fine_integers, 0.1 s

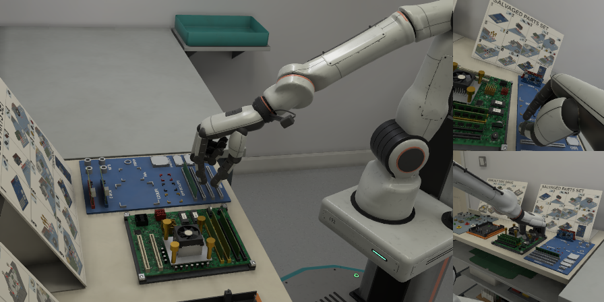R 507 -186 77, 22 4 -97, 77 -62 15, 0, tips 22 53 177, 23 81 178, 9 62 105, -14 57 94, -30 55 85. Base. Camera 1209 690 791, -56 -66 -49, -80 60 11
50732,-18603,7655,27577,13365,3413,0,2175,5322,17654,2303,8072,17802,882,6195,10532,-1389,5697,9374,-3041,5537,8468,0,0,0

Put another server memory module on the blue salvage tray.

51195,-16192,7620,27954,12912,3468,33,2162,5334,17655,2297,8100,17856,880,6201,10569,-1383,5699,9395,-3028,5542,8508,12,6,0
